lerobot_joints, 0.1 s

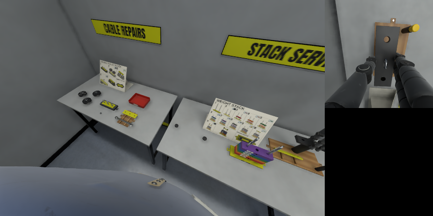R joints 91 46 -127 40 -65 27 -90, 876 -779 164, 0 0 -100, -100 0 0, 49, tips 0 -19 189, 15 52 191, -15 53 191. Torso joints 890. Base. Camera 131 25 883, 59 29 -75, 43 -90 -1
{"j1.pos": 91.1, "j2.pos": 45.8, "j3.pos": -126.8, "j4.pos": 40.2, "j5.pos": -65.4, "j6.pos": 26.7, "j7.pos": -89.6, "grip.pos": 32, "thumb_x.pos": 0.0, "thumb_y.pos": -19.3, "thumb_z.pos": 189.1, "index_x.pos": 15.2, "index_y.pos": 52.5, "index_z.pos": 190.9, "middle_x.pos": -15.2, "middle_y.pos": 53.0, "middle_z.pos": 190.9, "t1.pos": 890.0, "forward.pos": 0.0, "left.pos": 0.0, "turn_left.pos": 0.0}

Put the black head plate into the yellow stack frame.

{"j1.pos": 91.7, "j2.pos": 46.8, "j3.pos": -126.3, "j4.pos": 42.0, "j5.pos": -65.6, "j6.pos": 25.8, "j7.pos": -89.0, "grip.pos": 23, "thumb_x.pos": 0.0, "thumb_y.pos": 64.8, "thumb_z.pos": 139.6, "index_x.pos": 15.2, "index_y.pos": -2.5, "index_z.pos": 184.9, "middle_x.pos": -15.2, "middle_y.pos": 2.9, "middle_z.pos": 186.9, "t1.pos": 889.7, "forward.pos": -0.2, "left.pos": 0.0, "turn_left.pos": 0.0}
